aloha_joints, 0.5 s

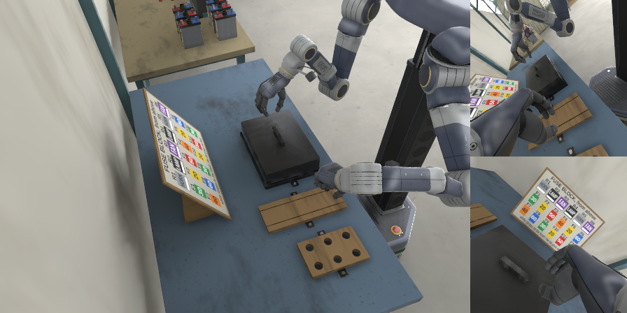R joints -23 20 3 120 -10 -100 9, 450 -89 164, 5 2 -100, 99 10 5, 29, tips 15 25 124, 21 69 125, 4 69 125, -13 70 122, -28 71 109. L joints 71 57 -65 90 93 -102 -71, 409 292 153, 0 -2 -100, -5 100 -2, 17, tips 15 -31 124, 23 -63 126, 6 -63 125, -10 -40 66, -21 -39 60. Torso joints 590. Base. Camera 785 795 993, -13 -65 -75, -95 29 -8
[1.240, 0.995, -1.135, 1.575, 1.625, -1.772, -1.239, 0.17, 0.015, -0.031, 0.124, 0.023, -0.063, 0.126, 0.006, -0.063, 0.125, -0.010, -0.040, 0.066, -0.021, -0.039, 0.060, -0.400, 0.353, 0.055, 2.086, -0.166, -1.750, 0.155, 0.31, 0.015, 0.025, 0.124, 0.021, 0.069, 0.125, 0.004, 0.069, 0.125, -0.013, 0.070, 0.122, -0.028, 0.071, 0.109, 0.590, 0.000, 0.000, 0.000]

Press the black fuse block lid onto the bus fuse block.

[1.240, 0.995, -1.136, 1.575, 1.624, -1.772, -1.240, 0.17, 0.015, -0.031, 0.124, 0.024, -0.063, 0.126, 0.006, -0.063, 0.125, -0.010, -0.040, 0.066, -0.021, -0.039, 0.060, -0.137, 0.361, 0.226, 2.148, 0.059, -1.819, -0.165, 0.30, 0.015, 0.025, 0.124, 0.021, 0.069, 0.125, 0.004, 0.069, 0.125, -0.013, 0.069, 0.122, -0.028, 0.071, 0.109, 0.590, 0.000, 0.000, 0.000]
